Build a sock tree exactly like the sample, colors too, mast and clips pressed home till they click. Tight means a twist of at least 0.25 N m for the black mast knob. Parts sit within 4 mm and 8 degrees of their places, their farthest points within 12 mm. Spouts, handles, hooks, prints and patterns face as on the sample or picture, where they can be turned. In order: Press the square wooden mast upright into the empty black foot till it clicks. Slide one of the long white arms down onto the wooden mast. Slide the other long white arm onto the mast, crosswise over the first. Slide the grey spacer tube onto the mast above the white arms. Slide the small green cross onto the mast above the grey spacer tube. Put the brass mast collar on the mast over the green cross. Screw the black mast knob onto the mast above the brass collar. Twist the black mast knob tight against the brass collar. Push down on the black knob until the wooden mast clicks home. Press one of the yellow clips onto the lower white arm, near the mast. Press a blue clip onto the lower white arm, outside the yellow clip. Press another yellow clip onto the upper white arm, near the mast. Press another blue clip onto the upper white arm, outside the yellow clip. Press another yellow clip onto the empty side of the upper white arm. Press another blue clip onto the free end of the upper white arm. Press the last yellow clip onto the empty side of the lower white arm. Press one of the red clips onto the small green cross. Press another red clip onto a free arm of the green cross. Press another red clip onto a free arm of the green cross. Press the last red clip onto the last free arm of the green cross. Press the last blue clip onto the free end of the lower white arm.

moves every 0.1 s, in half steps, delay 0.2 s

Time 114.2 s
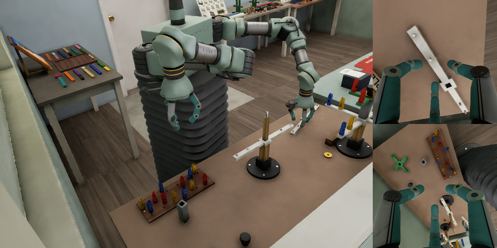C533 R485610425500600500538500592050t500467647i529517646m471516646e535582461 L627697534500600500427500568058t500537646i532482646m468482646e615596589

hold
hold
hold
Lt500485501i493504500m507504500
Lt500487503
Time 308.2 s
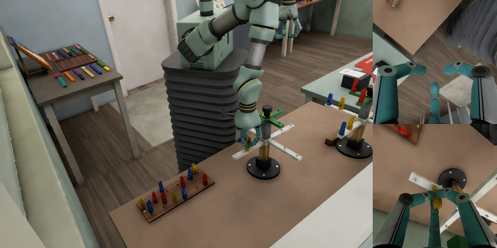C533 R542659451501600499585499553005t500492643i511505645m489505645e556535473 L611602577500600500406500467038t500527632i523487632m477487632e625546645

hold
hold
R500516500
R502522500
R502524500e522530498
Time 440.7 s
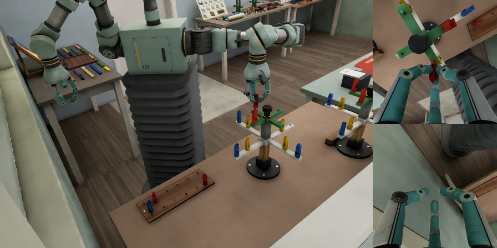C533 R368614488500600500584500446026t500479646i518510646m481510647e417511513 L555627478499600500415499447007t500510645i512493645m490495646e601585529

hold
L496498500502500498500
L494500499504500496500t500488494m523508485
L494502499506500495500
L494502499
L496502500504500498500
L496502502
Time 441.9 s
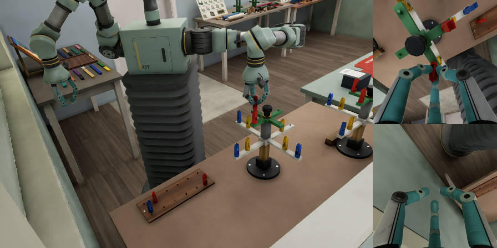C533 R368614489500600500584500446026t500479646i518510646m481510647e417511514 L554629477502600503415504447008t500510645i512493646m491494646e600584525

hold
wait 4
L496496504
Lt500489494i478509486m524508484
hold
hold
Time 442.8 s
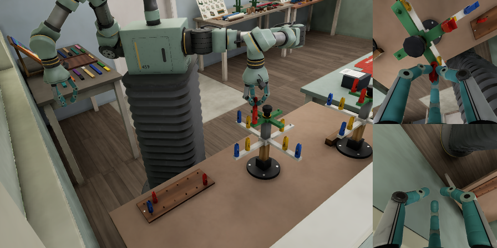C533 R368614488500600500584500446026t500479646i518510646m481510647e417511514 L554630478502600503415503447008t500510645i512493646m491494646e600585525

L498508502
L498516502
L498524502
L498528504
L500530504t500492496i477507487m523508485
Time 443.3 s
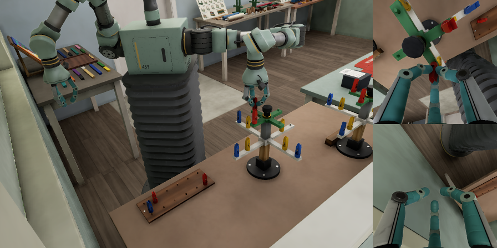C533 R368614489500600500584500446026t500479646i518510646m481510647e417511514 L553631477502600503415503447006t500508644i512494645m491494645e600585525

L502528504t500489494i480510489m519511488
hold
hold
hold
L502522504
L502526504
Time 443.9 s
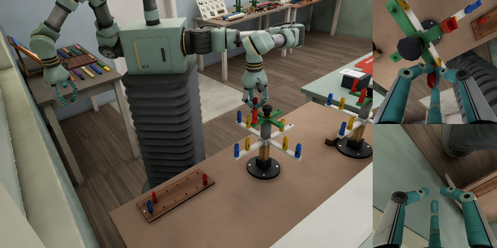C533 R368615489500600500584500446026t500479646i518510646m481510647e417511513 L553633477502600502415503447004t500507644i513496644m491496644e600585526

L502528504
L502528504
hold
hold
L502518504
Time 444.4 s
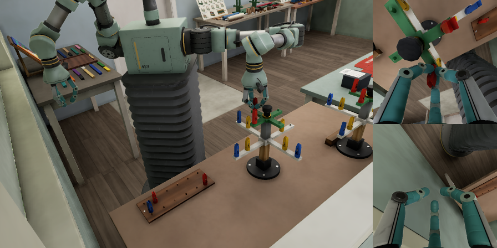C533 R368615489500600500584500446026t500479646i518510646m481510647e417511513 L553633477503600502416503447004t500507643i513497644m492496644e600585526

L502508504
L502500504
L502492504
hold
L500494504
hold
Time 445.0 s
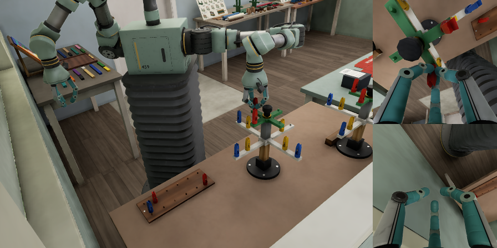C533 R368615488500600500584500446026t500479646i518510646m481510647e417511513 L553633477502600503415504447004t500508644i513497645m491497645e600585526

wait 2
L500494504t500491495i484505492m515506491
Lt500497498i494502497m505502497
L500492504t500501500i501500500m499500500
L498490504t500502500i502499500m498499500
L498474502t500502500i502498500m498498500
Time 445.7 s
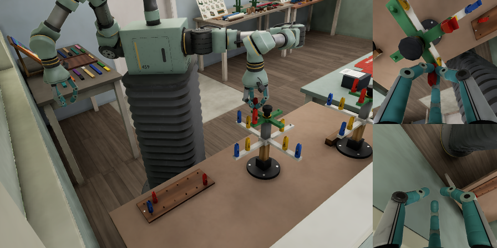C533 R368614488500600500584500446026t500479646i518510646m481510647e417511514 L554632477502600503415503447006t500510645i514498645m490497645e600585526

L496458502t500503500i503497500m497497500
L485446496t500514500i510490500m489492500
L471450489500502500500t500514501i508491501m489492501
L441472476500504500500i505493501m491493501
L416498465500506500500t500504501
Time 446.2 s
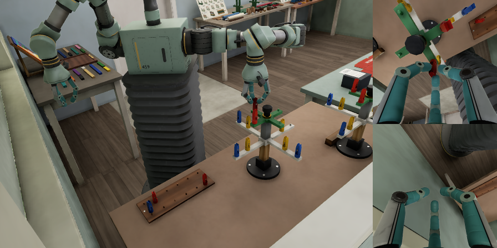C533 R368614489500600500584500446026t500479646i518510646m481510647e417511514 L553626477502600503415503447024t500520645i520492646m483492645e600584524

L394528456500508500500
L386544452500510500500e447500383
L386556452498510502500e439504388
L388560454498510502500e431512391
L388562454498510502500e426524394
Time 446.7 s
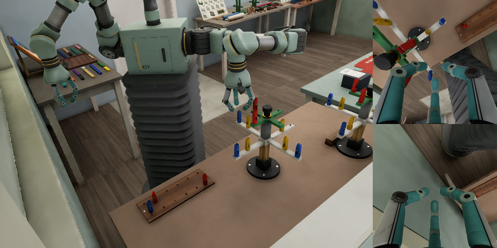C533 R368614488500600500584500446026t500479646i518510646m481510647e417511513 L534629468502600503413504451037t500527646i523487646m477487646e593583504

L388562454496510502500
L388562454496510502500
L388562454496510502500
L388562452498510502500
L388562454498512502500
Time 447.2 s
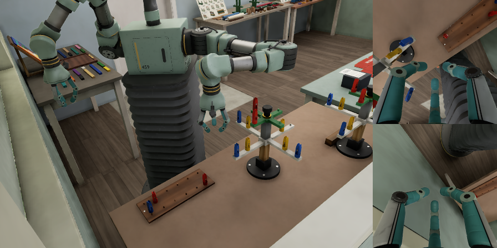C533 R368614488500600500584500446026t500479646i518510646m481510647e417511514 L510642457501600502409502458037t500527646i523487646m477487646e577587481

L390562454498510502500
L390562454496510502500
L390562454496510502500
L388564452496510500500
L388564452498510500500
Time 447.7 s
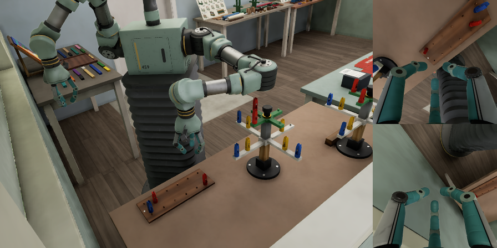C533 R368614488500600500584500446026t500479646i518510646m481510647e417511514 L484658445500600501406501466037t500527646i523487646m477487646e552598463

L388566452498510500500
L390566454498510500500
L392566456498510500500
L405560460498510502500
L420550467498508502500
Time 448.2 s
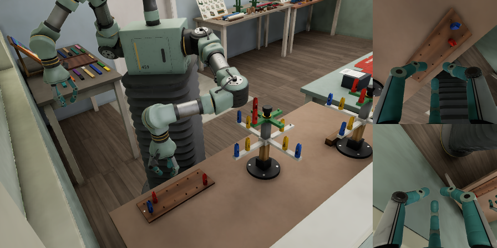C533 R368614488500600500584500446026t500479646i518510646m481510647e417511514 L460673434501600501404501473037t500527646i523487646m477487646e526606456

L447540478
L468530487
hold
L498506500
hold
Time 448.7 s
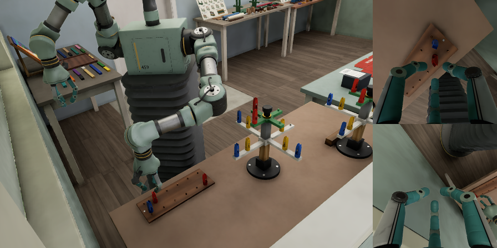C533 R368615489500600500584500446026t500479646i518510646m481510647e417511514 L449682428500600500403500476037t500527646i523487646m477487646e513610456

hold
hold
L500498502
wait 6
L502496502
hold
hold
L502518504500496500500t500495500i496502500m504502500
L502538504500490500500
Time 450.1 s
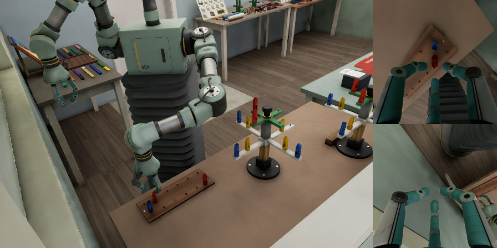C533 R368615489500600500584500446026t500479646i518510646m481510647e417511514 L449682428500600500403500476037t500527646i523487646m477487646e513611456

L502552504t500495500i496502500m504502500e490544515
L502550502500494500500t500495500i496502500m504502500
L502540502t500495500i496502500m504502500
L502528502t500495500i496502500m504502500
Lt500495500i496503500m504502500
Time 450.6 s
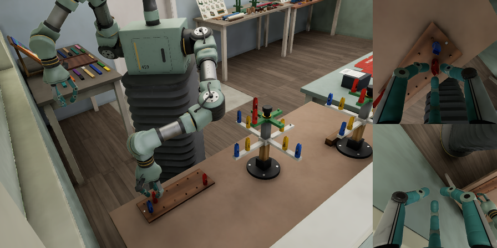C533 R368614488500600500584500446026t500479646i518510646m481510647e417511514 L449691428500600500404500472025t500520647i518489647m482490646e512617458

Lt500495500i496503500m504502500
L500498502t500495500i496503500m504502500
Lt500495500i495502500m504503500
Lt500495500i495502500m504503500
Lt500497498i495503497m505503497
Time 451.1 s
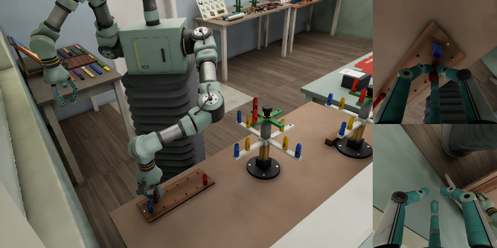C533 R368615489500600500584500446026t500479646i518510646m481510647e417511514 L449694428500600500404500472012t500512647i513493647m487492647e511619459

Lt500491495i487508492m513507492
Lt500486491i480512486m520511486
Lt500485490i479511485m521511486
Lt500485491m520510487
Lt500486492i480510486
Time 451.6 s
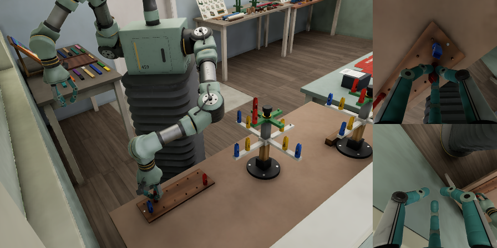C533 R368615488500600500584500446026t500479646i518510646m481510647e417511514 L449694428500600500404500472006t500509645i511495646m489494646e511619459

Lt500487493
hold
L502494504
L504472504
L508446503
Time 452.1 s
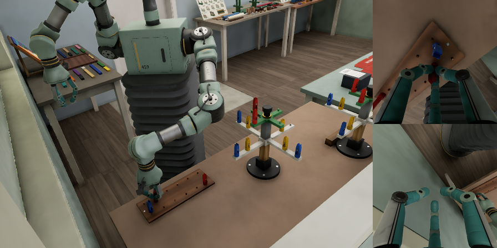C533 R368615489500600500584500446026t500479646i518510646m481510647e417511514 L449694428500600500404500472006t500509645i511495646m489494646e511619459

L529420505500496500500
L551408510
L578406515500494500500
L595408520500494500500i480509487m521509487
L605414522500492500500
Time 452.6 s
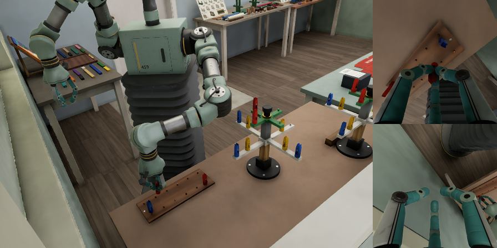C533 R368615488500600500584500446026t500479646i518510646m481510647e417511514 L455681429500600500405500470006t500509645i511495646m489494646e517612457

L611418522502492500500
L613422521502492500500
L613424521502492500500
L613426521500494498500
L613426523500494498500e599458543
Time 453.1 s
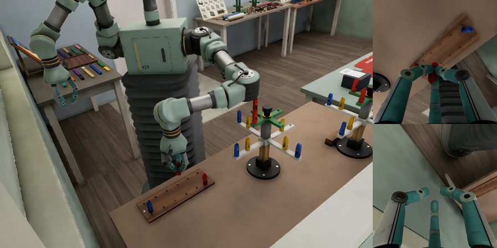C533 R368614489500600500584500446026t500479646i518510646m481510647e417511514 L478663433500600500406499465006t500509645i511495646m489494646e541601459

L615426521500494498500e596462550
L615426521502492500500e591464554
L613426521502492500500e587458559
L613426521502492500500
L613426523500492500500
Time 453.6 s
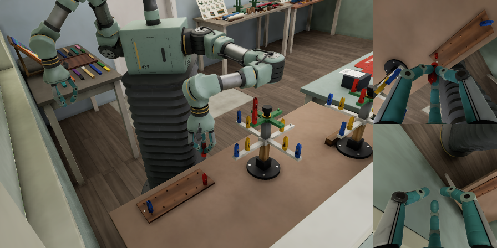C533 R368614489500600500584500446026t500479646i518510646m481510647e417511514 L505646438500600500409500460006t500509645i511495646m489494646e567590472

L613426523500494498500
L613426523500494498500i479509487m521508487
L611426522502494498500
L611426522502492500500
L613426521500492500500
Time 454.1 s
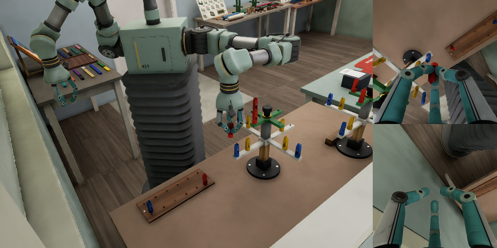C533 R368614489500600500584500446026t500479646i518510646m481510647e417510513 L528632443500600500410500456006t500509645i511495646m489494646e581582485

L615428521500492500500
L615434523500492498500t500488493i478509486
L611446524
L605460522500494498500
L593486518
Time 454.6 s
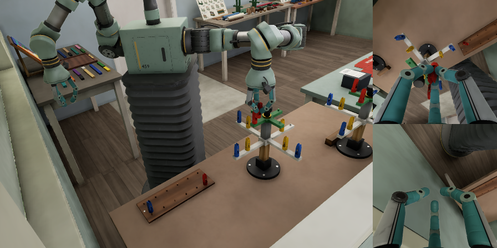C533 R368614489500600500584500446026t500479646i518510646m481510647e417511513 L555617448500600500413500450006t500508645i511495646m489494646e593578504

L576510516500496500500
L554540512502496500500
L535558508
L517558506500498498500
L504544504
